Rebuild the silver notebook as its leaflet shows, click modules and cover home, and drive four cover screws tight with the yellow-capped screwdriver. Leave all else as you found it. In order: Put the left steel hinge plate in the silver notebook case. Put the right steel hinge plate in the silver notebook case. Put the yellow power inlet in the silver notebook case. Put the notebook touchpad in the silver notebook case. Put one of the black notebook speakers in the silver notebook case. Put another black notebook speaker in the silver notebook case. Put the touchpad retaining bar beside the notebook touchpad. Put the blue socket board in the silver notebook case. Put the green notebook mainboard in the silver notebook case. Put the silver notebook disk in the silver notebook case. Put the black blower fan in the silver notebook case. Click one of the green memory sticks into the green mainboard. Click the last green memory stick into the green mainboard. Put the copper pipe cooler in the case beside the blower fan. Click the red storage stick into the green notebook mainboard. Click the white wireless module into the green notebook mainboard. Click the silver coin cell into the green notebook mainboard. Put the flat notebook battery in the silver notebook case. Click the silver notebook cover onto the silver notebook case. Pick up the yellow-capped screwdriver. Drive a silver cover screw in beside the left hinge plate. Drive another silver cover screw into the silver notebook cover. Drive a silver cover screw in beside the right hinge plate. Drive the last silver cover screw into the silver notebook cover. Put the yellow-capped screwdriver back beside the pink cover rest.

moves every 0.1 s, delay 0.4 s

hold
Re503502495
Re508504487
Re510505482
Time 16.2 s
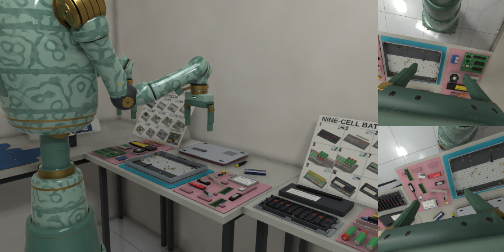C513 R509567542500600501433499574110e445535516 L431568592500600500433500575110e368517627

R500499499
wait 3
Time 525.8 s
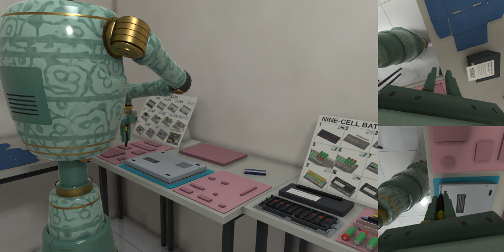C513 R429595591499600500542500591014e491525555 L339579615500600500475500597022e280492589

hold
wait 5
R500499499500499499500
R501501500
R502505501
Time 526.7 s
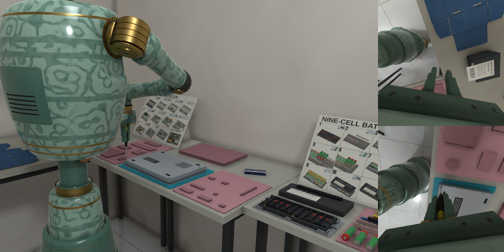C513 R429595591499600500538500593014e491525555 L339579615500600500475500597022e280492589

R502507502
R501506501
R500504500
hold
hold
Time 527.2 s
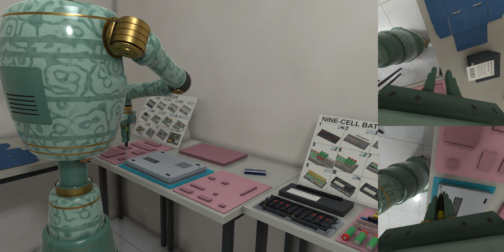C513 R430597592500600500537500593014e490526555 L339579615500600500475500597022e280492589

hold
hold
hold
hold
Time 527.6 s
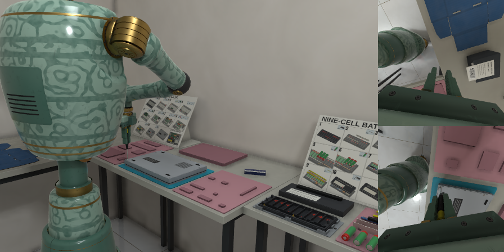C513 R430598592500600500537500593014e490526555 L339579615500600500475500597022e280492589

hold
R499500499
R498498498
hold
hold
R500500499
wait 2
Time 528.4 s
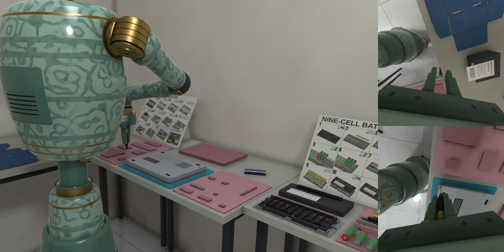C513 R429598591500600500537500593014e490526555 L339579615500600500476500597022e280492589

R500500500
R500501500
hold
hold
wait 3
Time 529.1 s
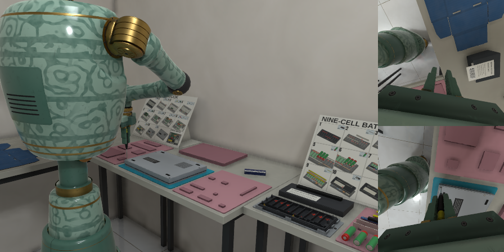C513 R429598591500600500537500593014e490527555 L339579615500600500475500597022e280492589

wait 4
R500499500
R500497500
R500498500
hold
R500501499
hold
hold
hold
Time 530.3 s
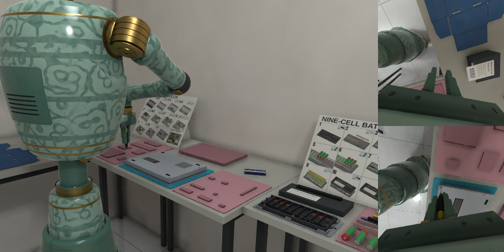C513 R429598591500600500537500593014e490526555 L339579615500600500475500597022e280492589

hold
hold
R500501500
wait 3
R501500499500525501500e501504497
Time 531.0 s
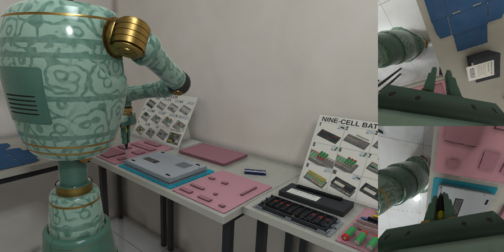C513 R429598591500600500537500593014e490526555 L339579615500600500475500597022e280492589

R501500500500550501500
R501500500500560500500
R501500500500560500500
R500500500500561500500
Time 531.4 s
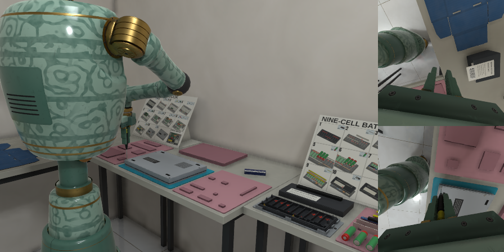C513 R429598591500600500549500587014e490527555 L339579615500600500475500597022e280492589

R500500500500561500500
R500500499500560500500
R501500499500561500500
R500500499500561500500
